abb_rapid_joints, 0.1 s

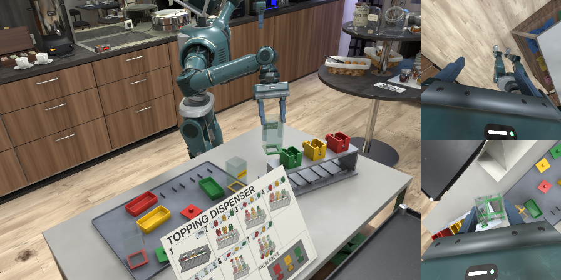R joints 85 87 -64 84 -118 100 62, 387 -668 319, 12 -44 -89, -96 -28 0, 56. L joints 157 64 -117 116 -50 110 -128, 300 291 430, 0 0 -100, 0 -100 0, 110. Torso joints 495. Base. Camera 387 -1670 831, -18 85 -50, 98 17 -6
T_ROB_R: MoveAbsJ [85.3,87.2,-63.7,83.7,-118.4,100.5,62.3], vmax, fine, tool0;
T_ROB_R: g_MoveTo 55.6;
T_ROB_L: MoveAbsJ [157.2,64.3,-116.7,115.8,-49.9,109.7,-128.1], vmax, fine, tool0;
T_ROB_L: g_MoveTo 110.0;
Set_torso [494.6];
Set_base [0.0,0.0,0.0];

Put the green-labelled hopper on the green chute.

T_ROB_R: MoveAbsJ [91.0,83.2,-69.6,84.4,-116.5,98.2,57.5], vmax, fine, tool0;
T_ROB_R: g_MoveTo 50.7;
T_ROB_L: MoveAbsJ [157.2,64.4,-116.7,115.9,-49.9,109.7,-128.0], vmax, fine, tool0;
Set_base [-0.1,-0.1,0.0];
